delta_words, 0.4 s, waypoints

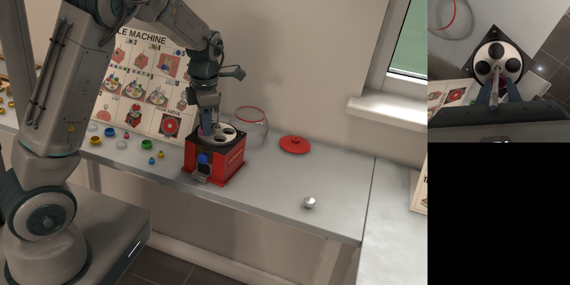R 20 583 937, 8 100 2, 24 0 -97, 30. Base. Camera 718, 4 56 83, 100 -7 0

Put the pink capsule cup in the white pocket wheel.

R down 5 near 1 tipaway 0 close 5 B500500500
